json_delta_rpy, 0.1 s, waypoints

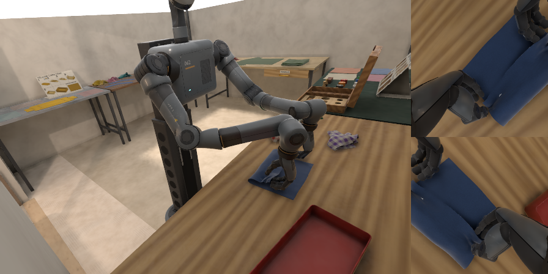R 522 -99 842, -70 -7 -71, 70 8 -71, 22, tips 17 27 123, 25 66 124, 6 66 124, -14 66 121. L 525 110 843, -70 11 -70, -69 11 71, 22, tips 17 -28 124, 25 -66 124, 6 -66 125, -14 -67 121. Base. Camera 749 -716 1379, -58 66 -47, 78 61 -11

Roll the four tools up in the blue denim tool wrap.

{"right": {"position": {"x": 4.5, "y": -12.7, "z": 36.0}, "rotation": {"roll": 0.9, "pitch": -11.9, "yaw": -0.1}, "grip": 0.24, "thumb": {"thumb_x": 0.1, "thumb_y": 0.1, "thumb_z": 0.0}, "index": {"index_x": -0.2, "index_y": 1.4, "index_z": 0.0}, "middle": {"middle_x": 0.0, "middle_y": 0.5, "middle_z": 0.0}, "ring": {"ring_x": -0.3, "ring_y": 0.0, "ring_z": 0.0}}, "left": {"position": {"x": 5.4, "y": 23.7, "z": 34.4}, "rotation": {"roll": -1.8, "pitch": -11.9, "yaw": 0.2}, "thumb": {"thumb_x": 0.0, "thumb_y": 1.1, "thumb_z": 0.3}, "index": {"index_x": 0.3, "index_y": -0.5, "index_z": 0.5}, "middle": {"middle_x": 0.0, "middle_y": -0.2, "middle_z": 0.0}, "ring": {"ring_x": -0.3, "ring_y": -0.2, "ring_z": 0.1}}}
